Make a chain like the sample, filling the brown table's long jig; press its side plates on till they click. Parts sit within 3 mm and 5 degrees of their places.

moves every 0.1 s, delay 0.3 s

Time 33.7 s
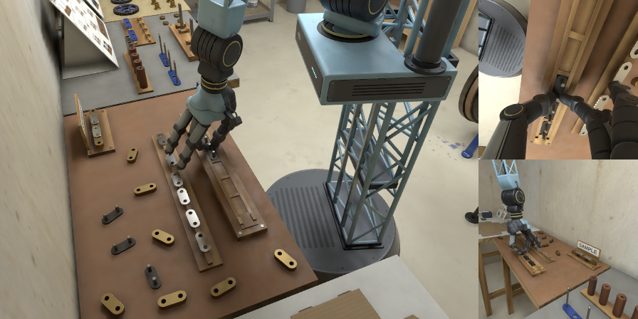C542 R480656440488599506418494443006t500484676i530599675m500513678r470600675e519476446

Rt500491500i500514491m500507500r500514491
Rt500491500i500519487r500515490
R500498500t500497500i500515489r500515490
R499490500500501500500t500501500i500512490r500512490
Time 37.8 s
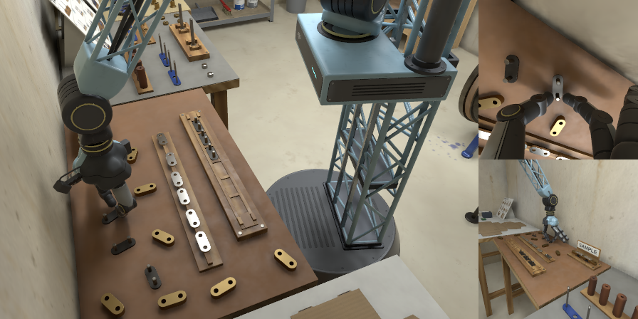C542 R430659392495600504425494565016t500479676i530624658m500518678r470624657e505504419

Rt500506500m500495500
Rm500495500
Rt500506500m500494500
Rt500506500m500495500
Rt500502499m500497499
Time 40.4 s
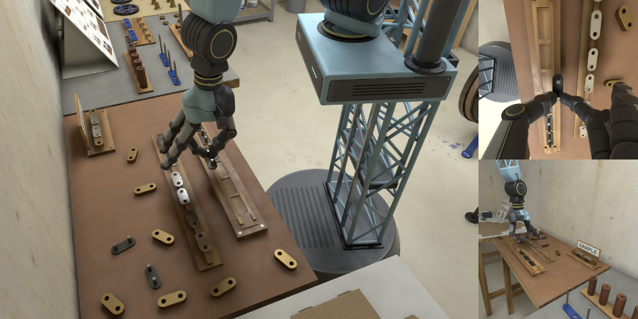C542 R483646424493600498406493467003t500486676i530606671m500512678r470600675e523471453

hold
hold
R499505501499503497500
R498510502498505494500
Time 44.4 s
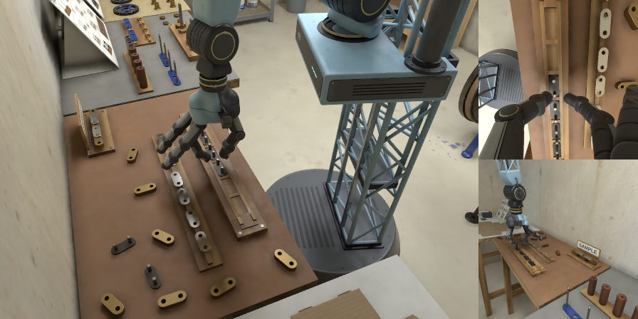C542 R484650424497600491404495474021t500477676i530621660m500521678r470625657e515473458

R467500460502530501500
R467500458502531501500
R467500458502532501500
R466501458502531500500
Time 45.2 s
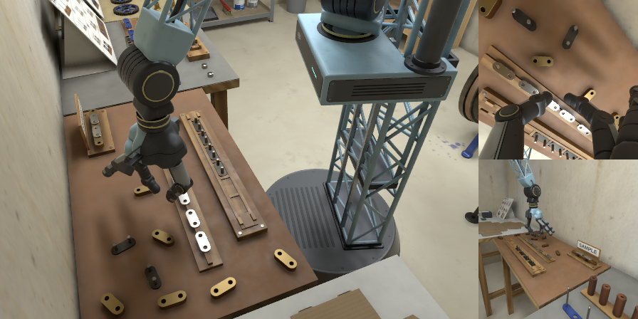C542 R457647389494600501416495553021t500477676i530625657m500521678r470625657e522487425

R484508480500510501500
R492506490500505501500
hold
R499500501
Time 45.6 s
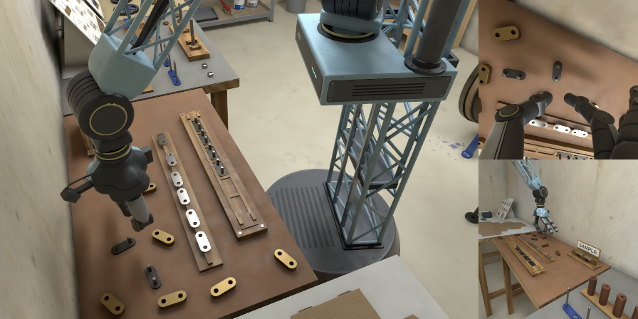C542 R443649372497600505438494578021t500477676i530625657m500521678r470625657e519502411

hold
Rt500501500m500498500
R499506500m500497499
R498513500t500505498i500496503m500492497r500496503
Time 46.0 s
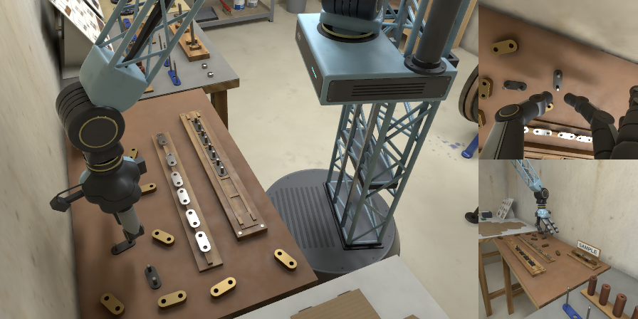C542 R442650370496600506441493580021t500477676i530625657m500521678r470625657e519503410

R498518500t500501500i500501500m500499500r500500501
R499518500t500503499i500499501m500496499r500499501
R500514501t500499501i500502498m500503501r500502498
R500510501m500502501
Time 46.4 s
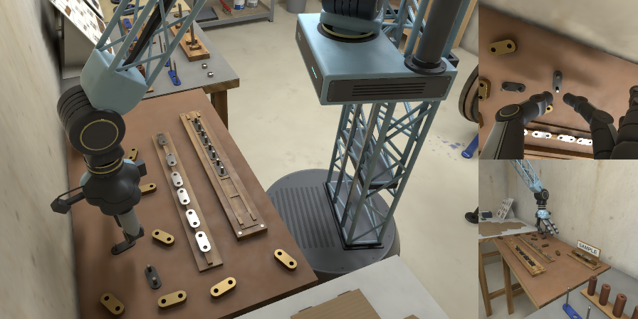C542 R442653370496600505440493580016t500478676i530624657m500518677r470624657e518505409

R500506501t500499501i500501499
R500502500
Rr500501500
hold
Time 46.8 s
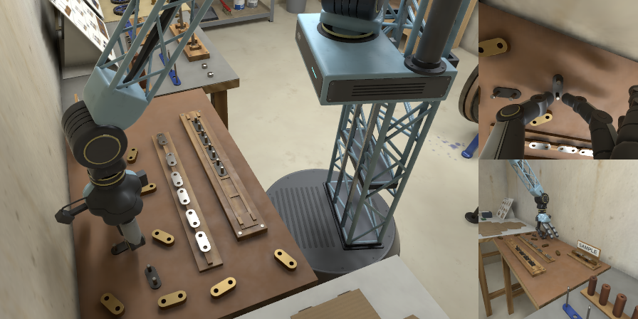C542 R441659370496600505440493580015t500479676i530624657m500517677r470624657e516508407

Rt500501500m500499500
Rt500505500m500495500
hold
Rt500505500m500495500
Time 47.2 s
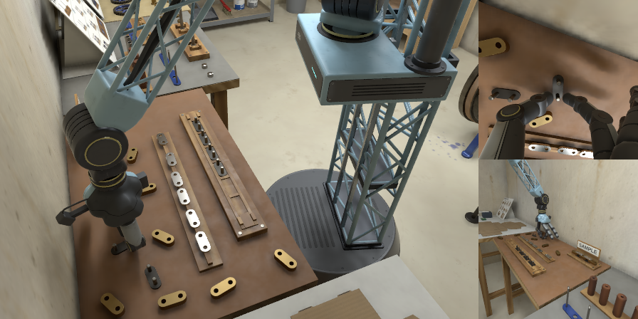C542 R441660370496600505440493580016t500479676i530625657m500518678r470626656e516509407

Rt500505500m500495500
Rt500505500m500495500
Rt500501499m500498499
Rt500504498i500497503m500493497r500498501
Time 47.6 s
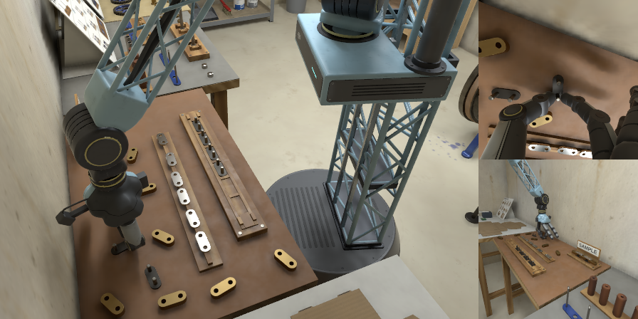C542 R441660370496600505440493580008t500483676i530625657m500514678r470625657e516509407

Rt500507496i500494505m500487494r500494505
Rt500510496i500493506m500485493r500491508
Rt500509496i500492506r500492506
R500493501i500492506r500494505
R501485501500498500500t500509496i500492506r500495504
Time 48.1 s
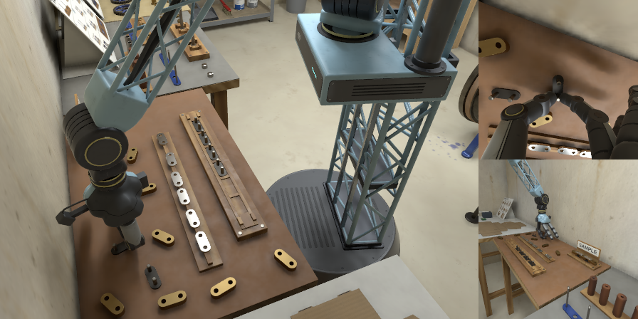C542 R441660370496600505440493580004t500485676i530623659m500512678r470620661e516509407

R509477507500492500500i500492505r500493505
R519474515500486500500i500492505r500495503
R529476523500479500500i500492505r500498501
R537482528500474500500i500492505r500501499
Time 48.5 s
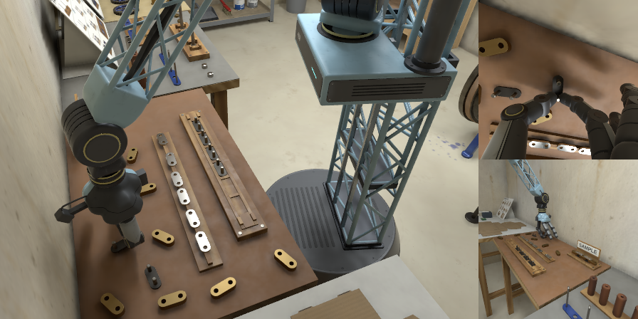C542 R442657371496600505440493579003t500486675i530613666m500511678r470612668e517507408

R541489532500470499500i500492505
R542493533500467499500i500492504
R541497533501466500500
R541499533501465500500
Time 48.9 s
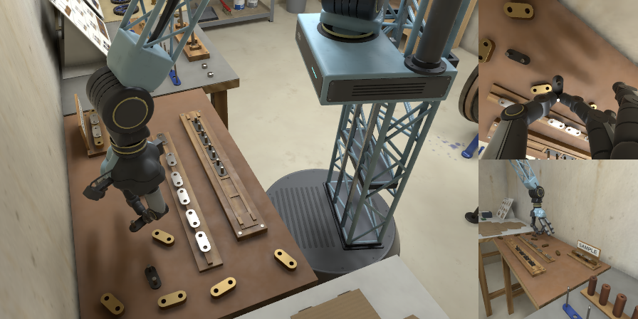C542 R453648379494600503419493559003t500486675i530604672m500511678r470603673e522492418

R542499532501466499500i500497501
R541499533500469499500
R540500531500473499500
R537501529500477499500
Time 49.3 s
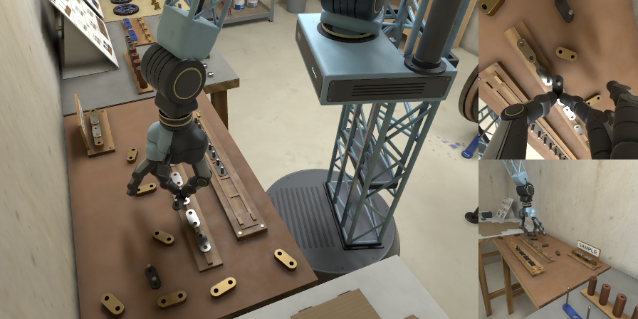C542 R470646393492600501401492513003t500486675i530596676m500511678r470603673e526480432

R528503523501484499500
R520505516501490499500
R511505509
R503502503500499499500
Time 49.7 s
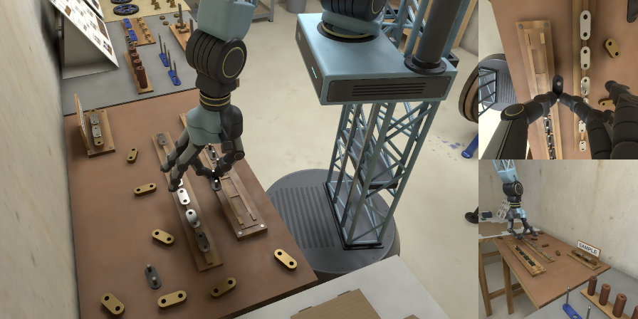C542 R487646407493600498404493471003t500486675i530594676m500511678r470603673e528473443

R500500501
hold
hold
R500504501499500498500
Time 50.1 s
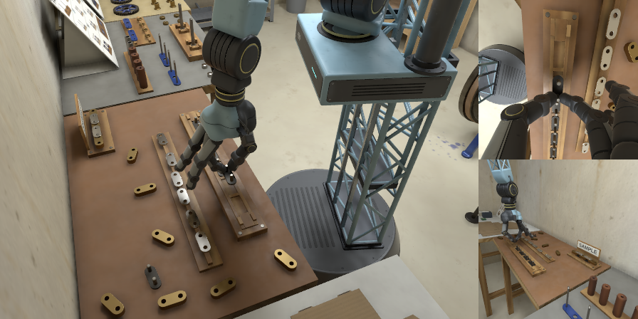C542 R492648411494600497408493462003t500486675i530594676m500511678r470603673e528472445

R499509501498501496500
R498512501499501496500
R499511500501500497500
R500509499
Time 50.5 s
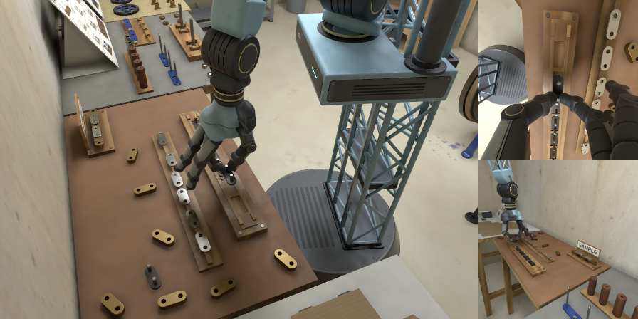C542 R492648411495600497408494462003t500486675i530594676m500511678r470603673e527472445

R500507500
R500505500
R500504500501500500500
R500503499
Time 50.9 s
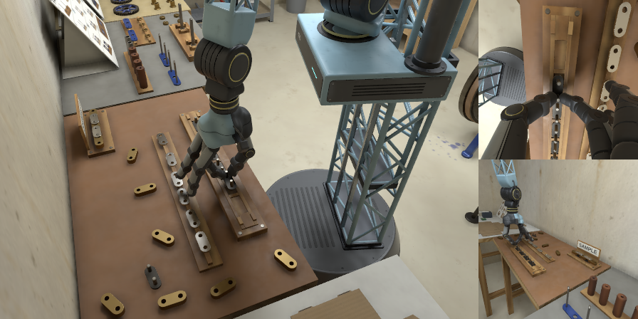C542 R492653411499600498407499463003t500486675i530594676m500511678r470603673e520476444

R499502498
R499500498499500501500
R500500498498500501500
R501501500496500501500
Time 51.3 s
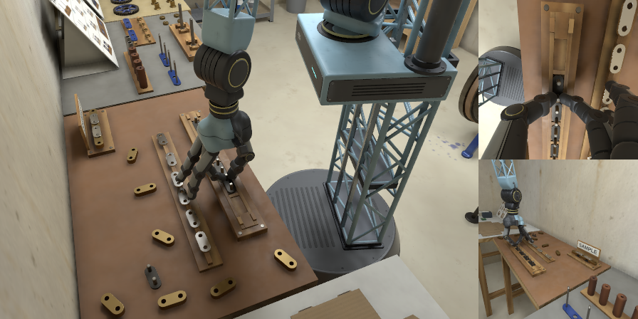C542 R492655411499600498407499463003t500486675i530594676m500511678r470603673e519477442

R501502502494500502500
R501502503495500502500t500507498m500487495
R501501502497500501500t500505499m500492497r500504497
Rt500503499i500502499m500494498r500506496
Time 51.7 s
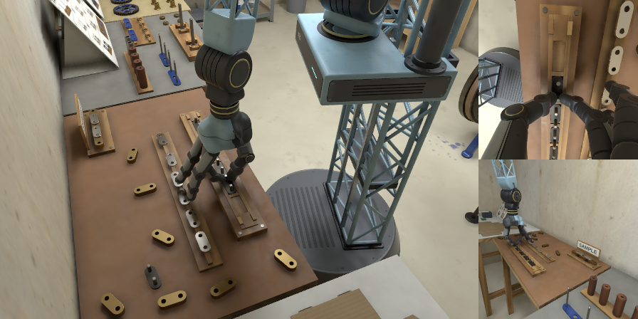C542 R492655411498600496407497463002t500486675i530594676m500511678r470603673e518477443

Rt500504499i500505498m500493497r500507495
Rt500504499i500504498r500506496
Rt500502500i500501500m500497499r500502499
Rt500499500i500497501m500499500r500499501
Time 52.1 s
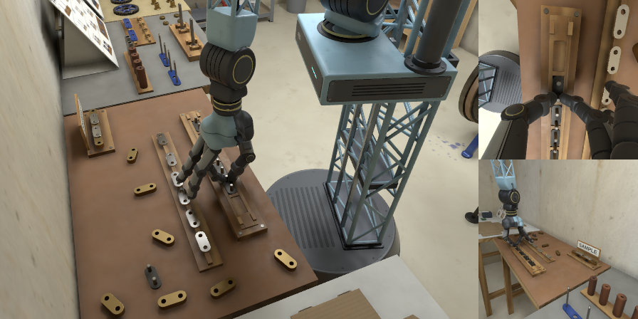C542 R492656411497600491407493463003t500485676i530594676m500512678r470602674e517477446

Rm500501500
Ri500497501
Rt500498500m500501500
Rt500497500i500505498m500503500r500504497
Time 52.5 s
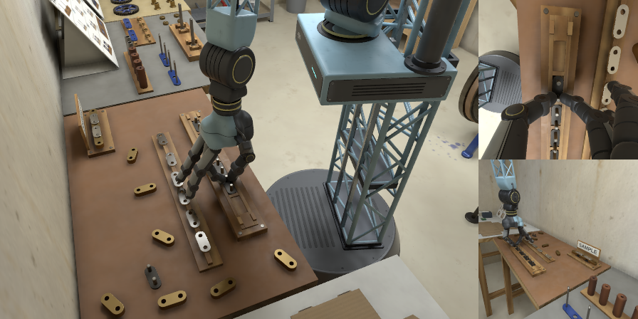C542 R492656411497600491407493463004t500485676i530597675m500513678r470604673e516477446

Rt500492500i500511495m500507499r500508495
Rt500490500i500517491r500515490
Rt500490500i500516490m500505500r500515489
Rt500494500i500516489r500511491
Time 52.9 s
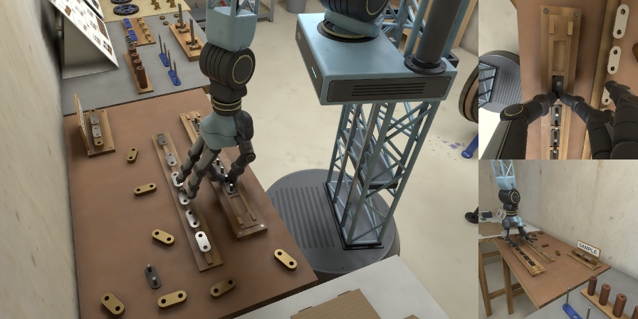C542 R492656411497600491407493463008t500484676i530597675m500515678r470604673e516477446

Rt500500501i500514490r500509493
R500499500t500502500i500510492r500508493
R500492499t500503500i500506495r500505496
R498483497r500504497
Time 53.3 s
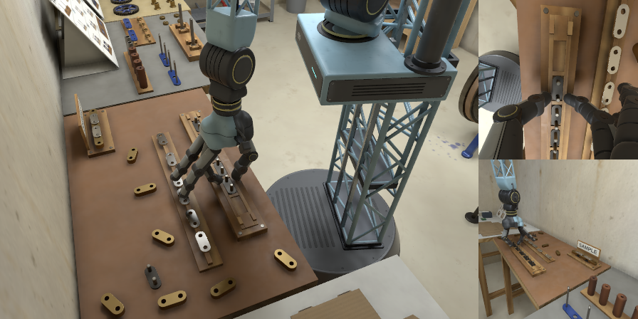C542 R492656411497600491407493463023t500475676i530614665m500520678r470617664e516477446

R491479486501499500500
R483482472
R476490461501498501500
R473495457501497501500
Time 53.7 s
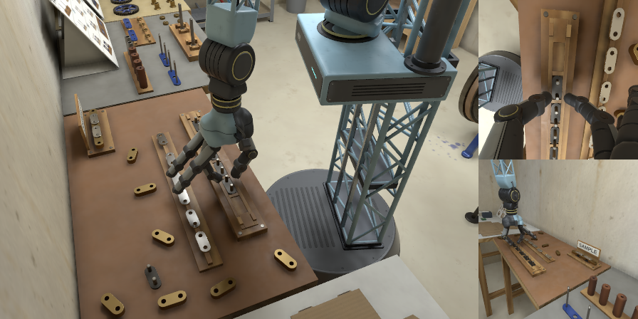C542 R492653411497599491407493463021t500476676i530624657m500521678r470623658e519475448

R473498456502497501500
R473499456502497501500
R473500456501497501500
R472500456501497501500
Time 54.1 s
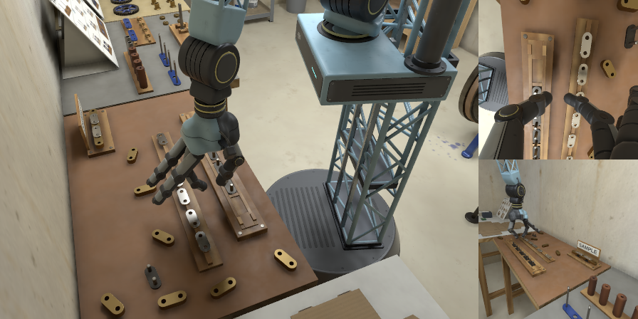C542 R483647396496600492408493460021t500477676i530625657m500521678r470623658e520476444

R473500456501497501500
R474500456501497502500
R474501459501497502500
R476503462
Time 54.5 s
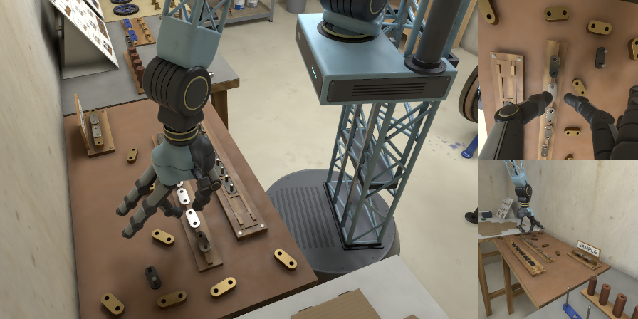C542 R471647377496600495410494456021t500477676i530625657m500521678r470623658e516484433

R481506470500498501500
R487507480
R494505490
hold
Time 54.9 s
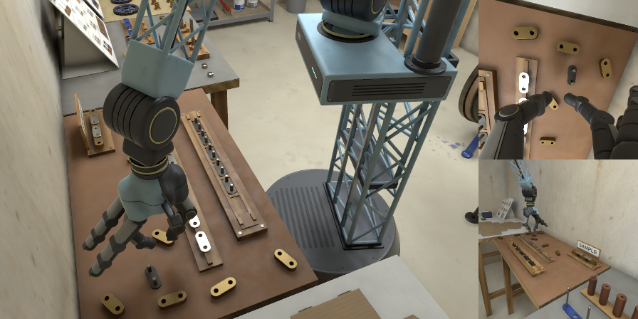C542 R461648359495600497412494452021t500477676i530625657m500521678r470623658e513494424

hold
hold
R498504500500499500500t500501500m500499500
R496508500m500497499
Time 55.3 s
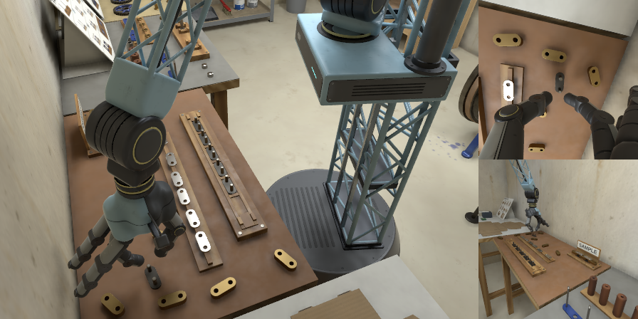C542 R457650353494600497413494451021t500477676i530625657m500521678r470623658e511499420

R495512500500498500500t500504499i500497503m500493498r500499500
R495513500t500500501i500500499m500499500r500501499
R497513500t500503499i500498501m500496499r500501499
R499514500t500500501i500501499m500502501
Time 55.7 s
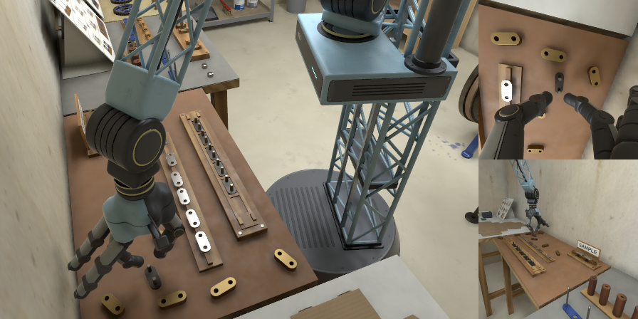C542 R456652353494600497413494451019t500477676i530625657m500520678r470623658e510500420

R500511501t500501500i500505496r500505496
R500507501i500505496
R500503501i500503497r500503497
hold
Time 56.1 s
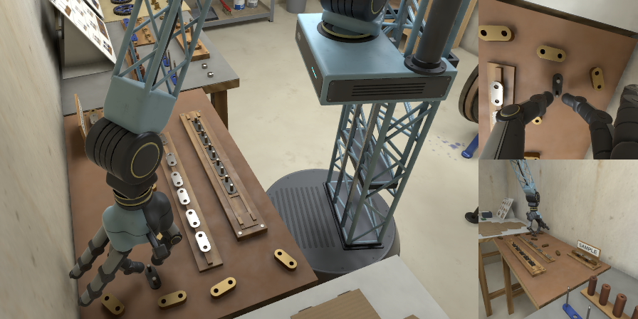C542 R455657353494600497414494449014t500479676i530620661m500516677r470621660e507504418

Ri500501499
R500500500i500503497
Rt500502500i500503497m500499500
Rt500505500m500495500
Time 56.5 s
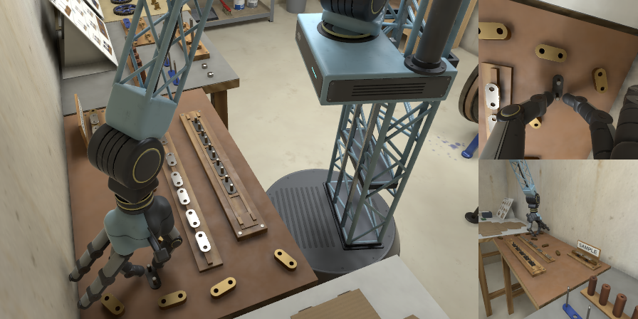C542 R455659353494600497414493449016t500479676i530622659m500518678r470625657e507505417

hold
Rt500505500m500495500
Rt500505500m500495500
Rt500505500m500495500
Rt500502499i500503497m500496498r500499501
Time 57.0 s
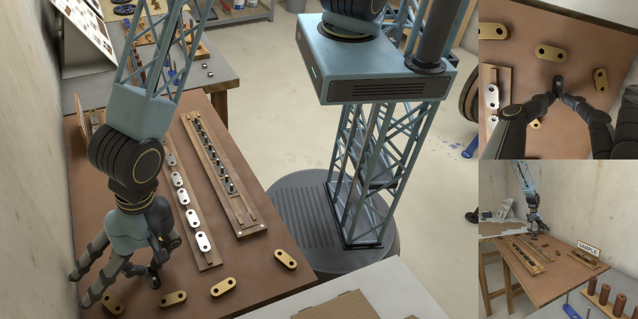C542 R455660353494600497414493449009t500482676i530621660m500515678r470625657e507505417

Rt500505497i500500499m500491495r500494505
Rt500508496i500496503m500486493r500493506
Rt500509496i500493505r500493506
R500498500t500509496i500494504m500486494r500492506
R501492501i500496503r500492506
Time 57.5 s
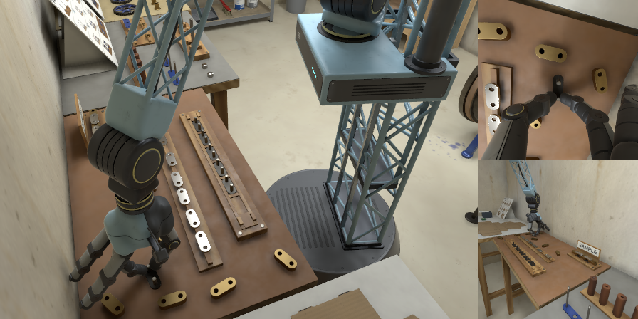C542 R455659353494600497414493449004t500485676i530620661m500512678r470624658e507505417

R502485502r500492506
R508478508500501501500i500501499r500492505
R516474516r500492505
R526477525500502500500r500492505
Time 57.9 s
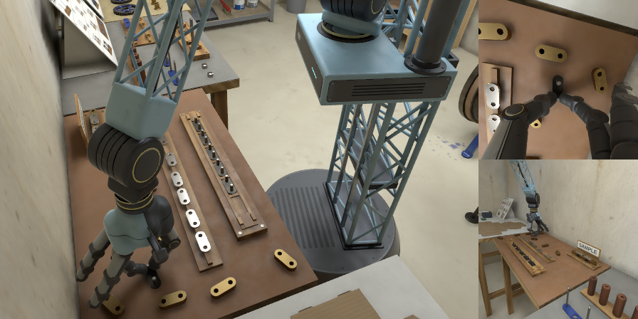C542 R455658353494600497414493449003t500486675i530607671m500512677r470613666e508503418

R532483531500503499500r500492504
R535490534500504499500
R536493535501504499500
R536496536501504500500i500505497r500496502
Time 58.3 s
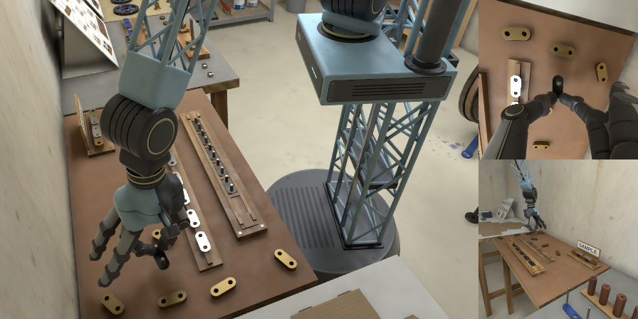C542 R461649360493600497413492451003t500486675i530604673m500512677r470605672e513494423

R535498536501504500500
R536500536501504499500
R535500535501504499500
R533501533500503499500
